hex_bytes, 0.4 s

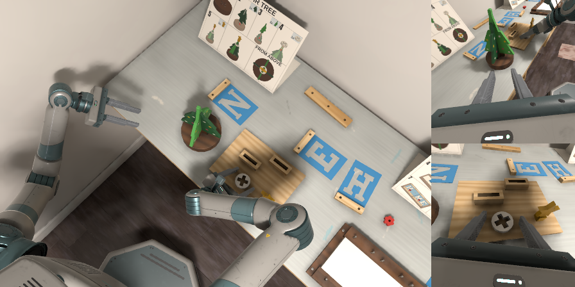R 93 1360 335, 63 64 44, 58 -1 -81, 86. L -293 1220 530, 82 57 -4, -6 0 -100, 42. Base. Camera 1392, -1 94 33, 100 1 0

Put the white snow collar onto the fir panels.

8048018047FA8007FDA49800800800800800800ABB800800800
